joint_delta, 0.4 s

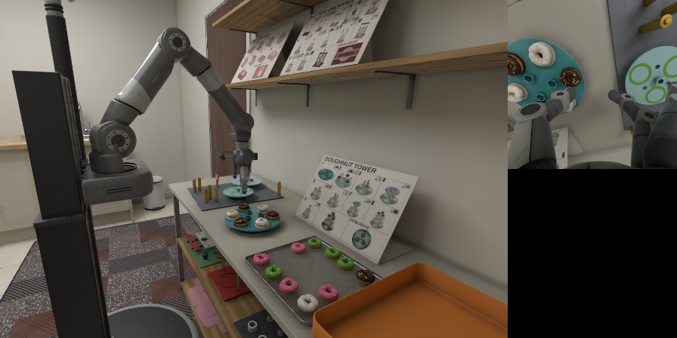R joints -12 31 -9 112 -4 44 -81, 560 44 883, 0 0 -100, 36 93 0, 57, tips 0 -41 176, 30 125 157, 0 39 178, -30 123 159. Torso joints 741. Base. Camera 52 -991 1246, 46 85 -24, 88 -48 0

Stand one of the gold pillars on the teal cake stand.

R379460486544500500620500t500500500i500499500m500500500r500503498 T499 B500500500
